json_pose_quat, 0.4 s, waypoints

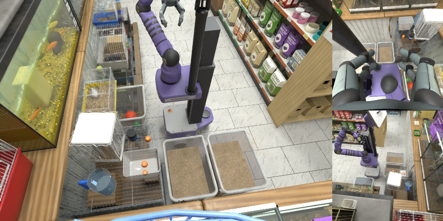R 62 72 1297, 2 76 -64, 100 -4 -1, 55, tips 18 -36 146, 18 35 147, -18 35 147, -18 -36 147. Camera 203 967 1828, -6 -56 -83, -99 13 -2
{"arm": {"position": [0.062, 0.072, 1.297], "rotation": [0.296, -0.655, -0.627, -0.299], "gripper": 0.055, "thumb": [0.018, -0.036, 0.146], "index": [0.018, 0.035, 0.147], "middle": [-0.018, 0.035, 0.147], "ring": [-0.018, -0.036, 0.147]}}

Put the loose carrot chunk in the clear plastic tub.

{"arm": {"position": [0.096, 0.162, 1.270], "rotation": [0.337, -0.624, -0.626, -0.325], "gripper": 0.056, "thumb": [0.018, -0.036, 0.147], "index": [0.018, 0.036, 0.147], "middle": [-0.018, 0.036, 0.147]}}
